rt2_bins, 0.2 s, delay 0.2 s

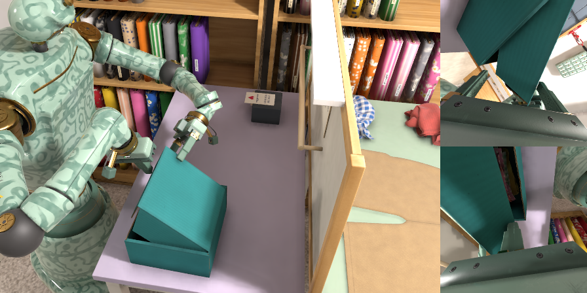R 424 -160 198, 24 30 -93, -97 3 -24, 0. L 476 -93 179, -31 -89 -34, 56 -46 69, 105. Base. Camera 742 -868 944, -12 74 -66, 99 17 0

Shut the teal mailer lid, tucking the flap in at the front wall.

0 128 128 128 128 127 128 255 128 128 128 129 127 128 13 128 128 128
